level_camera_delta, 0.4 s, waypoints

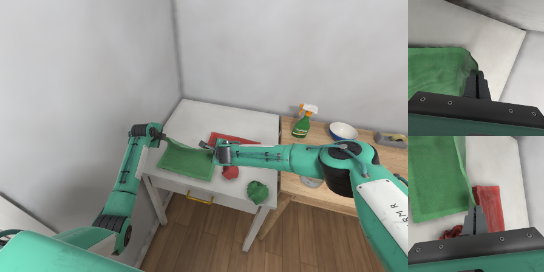R 49 686 607, -19 69 70, 21 -67 71, 2. L -207 684 697, 19 74 64, 20 -67 72, 3. Base. Head 16 44. Camera 1586, 0 70 72, 100 0 0

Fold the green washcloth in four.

R489520471497500500498 L489519472497500501498 B500500500 E501500
